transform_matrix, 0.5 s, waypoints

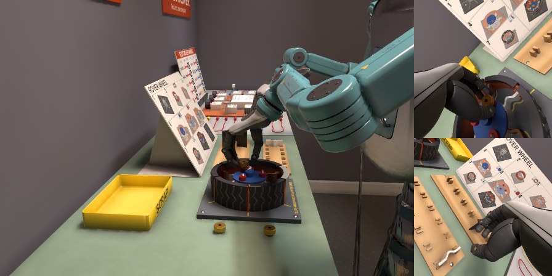R 381 -374 108, 0 0 -100, 94 34 0, 24, tips 15 27 124, 24 66 125, 6 66 125. L 449 24 79, 0 0 -100, -99 12 0, 23, tips 15 -27 125, 24 -65 125, 6 -66 125. Base. Camera 421 888 387, 13 -95 -27, -99 -13 -2
right matrix: -0.338 0.941 -0.002 0.381 0.941 0.338 0.000 -0.374 0.001 -0.002 -1.000 0.108; gripper: 0.024; thumb: 0.015 0.027 0.124; index: 0.024 0.066 0.125; middle: 0.006 0.066 0.125
left matrix: -0.117 -0.993 0.000 0.449 -0.993 0.117 0.001 0.024 -0.001 0.000 -1.000 0.079; gripper: 0.023; thumb: 0.015 -0.027 0.125; index: 0.024 -0.065 0.125; middle: 0.006 -0.066 0.125
base: 0.000 0.000 0.000

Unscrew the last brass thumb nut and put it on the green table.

left matrix: -0.904 -0.427 -0.006 0.448 -0.427 0.904 0.009 0.025 0.002 0.011 -1.000 0.079; gripper: 0.028; thumb: 0.015 -0.025 0.124; index: 0.024 -0.068 0.125; middle: 0.007 -0.068 0.125
